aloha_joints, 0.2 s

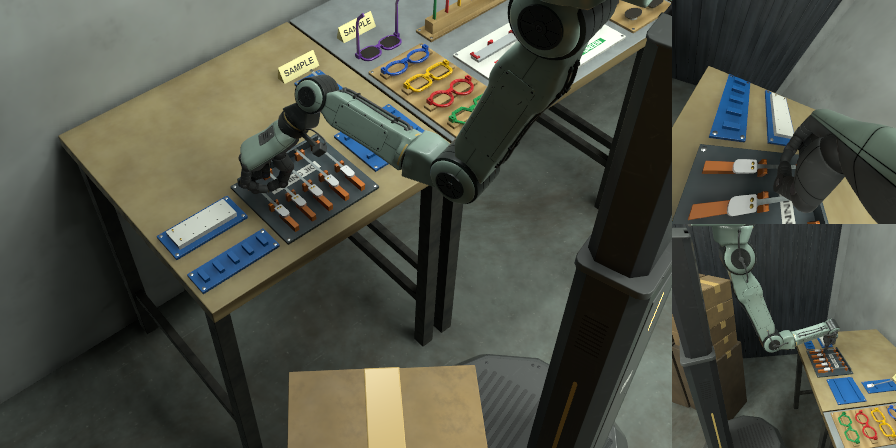R joints 2 12 85 28 -72 -50, 620 89 36, 1 0 -100, 70 72 1, 0, tips 22 47 129, 25 62 131, 8 54 78, -13 51 69. Torso joints 741. Base. Camera -288 944 1324, 43 -50 -75, -80 -60 -5
[0.027, 0.214, 1.485, 0.486, -1.257, -0.878, 0.00, 0.022, 0.047, 0.129, 0.025, 0.062, 0.131, 0.008, 0.054, 0.078, -0.013, 0.051, 0.069, 0.741, 0.000, 0.000, 0.000]

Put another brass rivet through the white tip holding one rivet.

[0.126, 0.158, 1.559, 0.516, -1.327, -0.956, 0.00, 0.023, 0.051, 0.127, 0.026, 0.060, 0.129, 0.008, 0.054, 0.078, -0.013, 0.051, 0.069, 0.741, 0.000, 0.000, 0.000]
